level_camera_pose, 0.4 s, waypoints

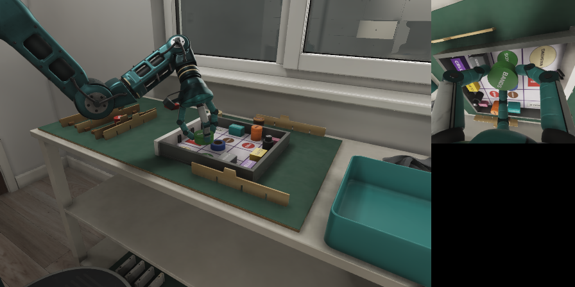R -32 313 714, 20 98 -5, -30 11 95, 53, tips 0 -35 152, 29 17 153, -30 18 152. Base. Camera 407, 0 43 90, 100 -1 0
R492578428520598495470511595053t500500500i500500500m500500500 B500500500

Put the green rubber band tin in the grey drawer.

R492587428520598496470510595038t500505499i495497499m506494498
